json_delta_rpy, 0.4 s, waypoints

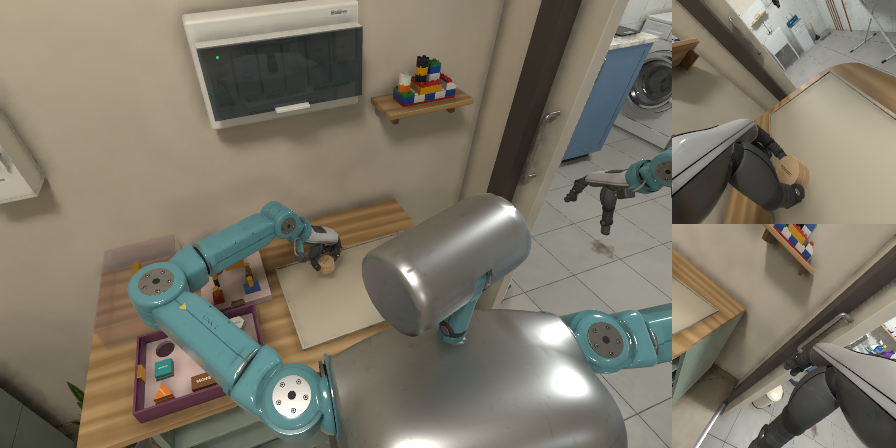R 398 -463 255, 0 0 -100, 100 0 0, 96, tips 15 -12 123, 21 106 124, 4 106 125. L 530 128 92, 1 0 -100, -44 90 0, 22, tips 15 -21 124, 15 -73 125, 6 -45 63. Base. Camera -146 208 826, 74 -12 -66, -19 -98 -3

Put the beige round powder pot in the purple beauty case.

{"right": {"position": {"x": -0.2, "y": 0.2, "z": 0.0}, "rotation": {"roll": -0.1, "pitch": 0.0, "yaw": 0.0}}, "left": {"position": {"x": -42.9, "y": 142.9, "z": 0.0}, "rotation": {"roll": 0.0, "pitch": 0.5, "yaw": 4.2}, "grip": 0.07, "thumb": {"thumb_x": 1.0, "thumb_y": -9.3, "thumb_z": -1.7}, "index": {"index_x": 1.1, "index_y": 10.6, "index_z": -1.9}, "middle": {"middle_x": 0.0, "middle_y": 0.0, "middle_z": -0.1}}, "base": {"forward": -0.1, "left": 0.1, "turn_left": 0.0}}
